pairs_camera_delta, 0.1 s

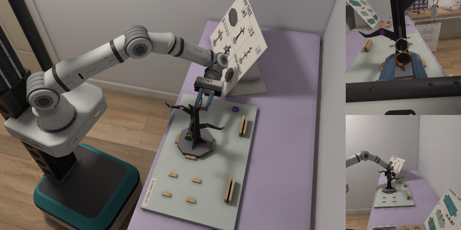R 113 -34 1318, -33 84 -44, -94 -24 26, 29. Base. Camera 1915, -6 -63 -78

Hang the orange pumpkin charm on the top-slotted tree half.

position x=+0 y=+0 z=+0 grip=-10 | base forward=+0 left=+0 turn_left=+0.0
